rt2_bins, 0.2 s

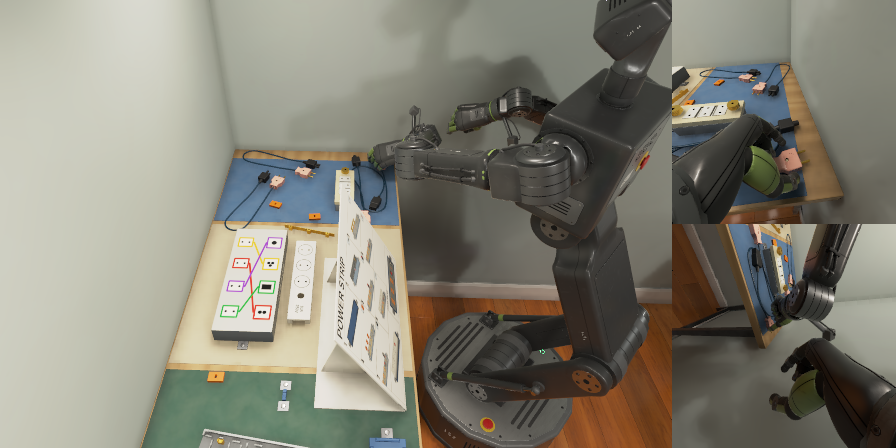R 438 -185 950, 51 -40 -76, 62 79 0, 23, tips 15 21 124, 15 73 125, 6 44 74, -10 40 66, -21 39 60. L 614 -29 831, 45 -33 -83, -59 -80 0, 29, tips 15 -16 124, 15 -77 125, 7 -43 74, -10 -41 66, -22 -39 60. Base. Camera -169 991 1768, 50 -52 -70, -71 -70 1

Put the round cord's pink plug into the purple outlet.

0 128 128 128 128 128 128 195 128 128 128 128 128 128 128 128 128 128 128 128 128 128 128 128 128 124 128 128 128 178 128 128 128 128 128 128 128 128 128 128 128 128 128 128 128 128 128 128
